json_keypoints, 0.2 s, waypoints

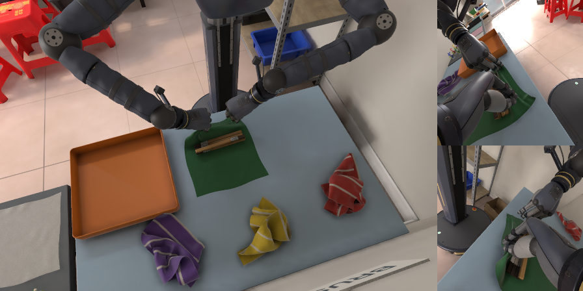R 342 -219 68, -16 0 -99, -14 99 2, 0, tips 15 39 125, 24 49 125, 7 50 127, -10 43 56, -22 42 51. L 336 -80 67, -16 0 -99, -1 100 0, 0, tips 15 -41 125, 24 -50 126, 6 -50 126, -10 -41 60, -21 -40 54. Base. Camera 829 -262 847, -44 10 -89, 28 96 -3
{"right": {"points": [361.7, -218.4, 186.2, 343.8, -228.6, 67.6, 341.0, -208.8, 68.0], "thumb": [15.1, 38.5, 125.4], "index": [24.5, 49.2, 125.4], "middle": [6.8, 50.1, 126.7], "ring": [-10.0, 43.0, 55.9], "little": [-21.8, 41.7, 51.0]}, "left": {"points": [354.9, -80.8, 185.7, 335.5, -70.4, 67.3, 335.6, -90.4, 67.3], "thumb": [15.0, -41.5, 124.7], "index": [24.0, -50.2, 125.7], "middle": [6.3, -50.1, 125.8], "ring": [-9.9, -41.4, 59.6], "little": [-21.2, -40.0, 54.0]}, "base": [0.0, 0.0, 0.000]}

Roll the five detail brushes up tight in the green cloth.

{"right": {"points": [364.6, -219.2, 188.0, 345.2, -228.9, 69.5, 342.5, -209.1, 70.0], "thumb": [15.8, 53.6, 120.6], "index": [22.3, 43.1, 123.6], "middle": [5.7, 42.4, 122.8], "ring": [-10.0, 42.6, 55.9], "little": [-21.1, 41.1, 51.2]}, "left": {"points": [358.6, -80.9, 186.9, 337.8, -70.6, 68.8, 338.0, -90.6, 68.7], "thumb": [15.0, -44.0, 123.7], "index": [23.4, -49.6, 124.8], "middle": [6.3, -50.2, 125.6], "ring": [-10.0, -40.8, 63.4], "little": [-21.0, -39.5, 57.5]}}
